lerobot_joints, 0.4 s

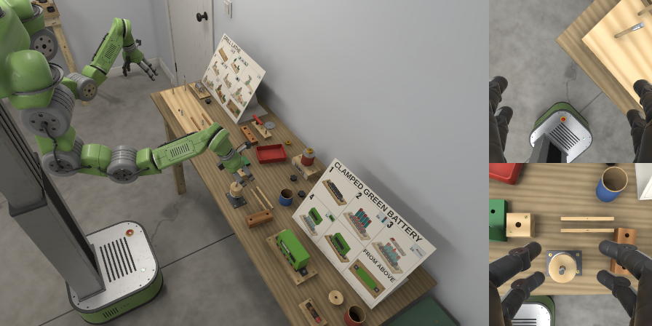R joints 19 -7 61 58 41 -108 105, 597 -340 162, 41 -1 -91, 3 -100 3, 59, tips 19 -38 146, 18 38 146, -18 38 146, -18 -38 146. L joints 33 -15 66 72 124 143 -133, 451 435 187, 17 11 -98, 72 -70 5, 126, tips 18 74 147, 18 -74 147, -18 -74 147, -18 74 147. Torso joints 817. Base. Camera 176 -1041 1113, 35 58 -74, 88 -48 4
{"right_j1.pos": 18.6, "right_j2.pos": -6.5, "right_j3.pos": 61.0, "right_j4.pos": 58.1, "right_j5.pos": 41.4, "right_j6.pos": -108.1, "right_j7.pos": 104.9, "right_grip.pos": 47, "right_thumb_x.pos": 18.5, "right_thumb_y.pos": -37.5, "right_thumb_z.pos": 146.3, "right_index_x.pos": 18.4, "right_index_y.pos": 37.5, "right_index_z.pos": 146.5, "right_middle_x.pos": -18.4, "right_middle_y.pos": 37.6, "right_middle_z.pos": 146.3, "right_ring_x.pos": -18.4, "right_ring_y.pos": -37.8, "right_ring_z.pos": 146.0, "left_j1.pos": 32.8, "left_j2.pos": -15.2, "left_j3.pos": 65.8, "left_j4.pos": 71.5, "left_j5.pos": 124.3, "left_j6.pos": 142.6, "left_j7.pos": -132.6, "left_grip.pos": 100, "left_thumb_x.pos": 18.4, "left_thumb_y.pos": 74.0, "left_thumb_z.pos": 146.6, "left_index_x.pos": 18.4, "left_index_y.pos": -74.1, "left_index_z.pos": 146.5, "left_middle_x.pos": -18.4, "left_middle_y.pos": -74.1, "left_middle_z.pos": 146.5, "left_ring_x.pos": -18.4, "left_ring_y.pos": 74.1, "left_ring_z.pos": 146.5, "t1.pos": 817.2, "forward.pos": 0.0, "left.pos": 0.0, "turn_left.pos": 0.0}

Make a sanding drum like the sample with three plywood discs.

{"right_j1.pos": 22.6, "right_j2.pos": 1.2, "right_j3.pos": 58.8, "right_j4.pos": 51.2, "right_j5.pos": 51.1, "right_j6.pos": -115.2, "right_j7.pos": 88.8, "right_grip.pos": 47, "right_thumb_x.pos": 18.5, "right_thumb_y.pos": -37.7, "right_thumb_z.pos": 146.3, "right_index_x.pos": 18.4, "right_index_y.pos": 38.1, "right_index_z.pos": 146.5, "right_middle_x.pos": -18.4, "right_middle_y.pos": 37.9, "right_middle_z.pos": 146.4, "right_ring_x.pos": -18.4, "right_ring_y.pos": -38.1, "right_ring_z.pos": 146.1, "left_j1.pos": 32.8, "left_j2.pos": -15.3, "left_j3.pos": 66.2, "left_j4.pos": 71.4, "left_j5.pos": 124.0, "left_j6.pos": 143.0, "left_j7.pos": -132.9, "left_grip.pos": 100, "left_thumb_x.pos": 18.4, "left_thumb_y.pos": 74.0, "left_thumb_z.pos": 146.6, "left_index_x.pos": 18.4, "left_index_y.pos": -74.1, "left_index_z.pos": 146.5, "left_middle_x.pos": -18.4, "left_middle_y.pos": -74.1, "left_middle_z.pos": 146.5, "left_ring_x.pos": -18.4, "left_ring_y.pos": 74.1, "left_ring_z.pos": 146.5, "t1.pos": 815.6, "forward.pos": 0.0, "left.pos": -0.1, "turn_left.pos": 0.0}
